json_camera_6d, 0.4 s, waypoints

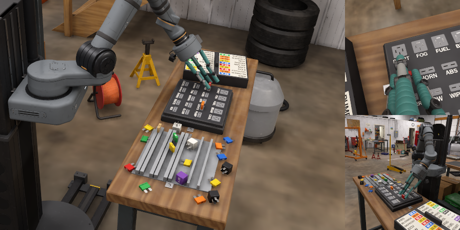R 152 -132 1776, 57 76 31, 18 26 -95, 34. Base. Camera 927, 11 -83 -55
{"arm": {"position": [0.152, -0.132, 1.776], "rotation": [0.800, -0.600, -0.016, 0.176, 0.260, -0.949], "gripper": 0.034}, "base": [0.000, 0.000, 0.000]}

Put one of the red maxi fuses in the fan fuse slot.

{"arm": {"position": [0.152, -0.120, 1.782], "rotation": [0.808, -0.588, -0.008, 0.181, 0.261, -0.948], "gripper": 0.023}, "base": [0.000, 0.000, 0.000]}
